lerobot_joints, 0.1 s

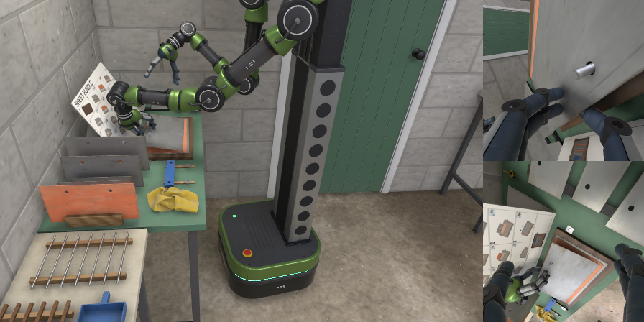R joints 34 -3 132 51 -87 143, 469 -320 989, 31 24 -92, -86 -33 -38, 126, tips 0 -75 145, 12 74 146, -12 74 147. L joints -23 38 52 15 -87 -131, 544 -108 857, -62 -47 -63, 65 15 -75, 5, tips 0 14 147, 12 -8 146, -12 -7 145. Torso joints 622. Base. Camera 536 1246 1583, -24 -80 -56, -97 25 5
{"right_j1.pos": 34.4, "right_j2.pos": -3.3, "right_j3.pos": 131.5, "right_j4.pos": 51.1, "right_j5.pos": -86.9, "right_j6.pos": 142.9, "right_grip.pos": 100, "right_thumb_x.pos": 0.0, "right_thumb_y.pos": -75.1, "right_thumb_z.pos": 145.3, "right_index_x.pos": 11.5, "right_index_y.pos": 73.9, "right_index_z.pos": 146.5, "right_middle_x.pos": -11.5, "right_middle_y.pos": 74.2, "right_middle_z.pos": 146.7, "left_j1.pos": -23.0, "left_j2.pos": 37.6, "left_j3.pos": 52.5, "left_j4.pos": 15.1, "left_j5.pos": -87.1, "left_j6.pos": -131.4, "left_grip.pos": 4, "left_thumb_x.pos": 0.0, "left_thumb_y.pos": 14.3, "left_thumb_z.pos": 146.8, "left_index_x.pos": 11.5, "left_index_y.pos": -7.6, "left_index_z.pos": 145.8, "left_middle_x.pos": -11.5, "left_middle_y.pos": -7.0, "left_middle_z.pos": 145.1, "t1.pos": 621.6, "forward.pos": 0.0, "left.pos": 0.0, "turn_left.pos": 0.0}

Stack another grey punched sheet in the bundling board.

{"right_j1.pos": 34.4, "right_j2.pos": -3.3, "right_j3.pos": 131.6, "right_j4.pos": 51.1, "right_j5.pos": -86.8, "right_j6.pos": 142.9, "right_grip.pos": 100, "right_thumb_x.pos": 0.0, "right_thumb_y.pos": -75.7, "right_thumb_z.pos": 145.2, "right_index_x.pos": 11.5, "right_index_y.pos": 73.7, "right_index_z.pos": 146.5, "right_middle_x.pos": -11.5, "right_middle_y.pos": 74.6, "right_middle_z.pos": 146.1, "left_j1.pos": -23.1, "left_j2.pos": 35.5, "left_j3.pos": 56.2, "left_j4.pos": 14.1, "left_j5.pos": -84.9, "left_j6.pos": -131.9, "left_grip.pos": 15, "left_thumb_x.pos": 0.0, "left_thumb_y.pos": 21.8, "left_thumb_z.pos": 145.4, "left_index_x.pos": 11.5, "left_index_y.pos": -18.7, "left_index_z.pos": 146.2, "left_middle_x.pos": -11.5, "left_middle_y.pos": -18.0, "left_middle_z.pos": 146.1, "t1.pos": 621.8, "forward.pos": 0.0, "left.pos": 0.0, "turn_left.pos": 0.0}
